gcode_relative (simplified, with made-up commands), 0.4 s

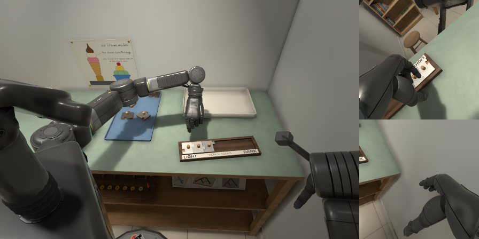R 544 -233 236, 0 0 -100, 100 0 0, 96, tips 15 -12 123, 21 106 124, 4 106 125, -13 107 122, -28 104 102. L 504 239 88, 0 1 -100, 63 77 1, 20, tips 15 -23 125, 15 -71 126, 7 -43 72, -10 -41 63, -22 -40 57. Base. Camera 165 -251 693, 37 63 -69, 85 -53 -3

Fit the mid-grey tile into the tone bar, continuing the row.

T1 G91 G1 X-0.1 Y0.7 Z0.2
T2 G91 G1 X-42.1 Y113.6 Z5.6 A-0.3 B-0.3 C18.7 S19.6
T2 M100 (ring) 0.0 0.1 2.6
T2 M100 (little) 0.3 0.0 1.2
